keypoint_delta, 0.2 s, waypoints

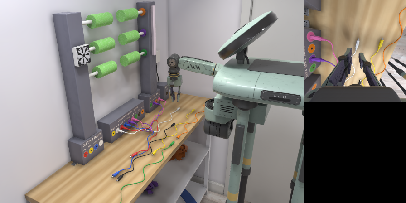R 127 663 1559, 6 100 4, 95 -4 -30, 20. Base. Camera 753, -1 40 92, 100 3 0

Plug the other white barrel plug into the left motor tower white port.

R512512504494499501489501490 B500500500
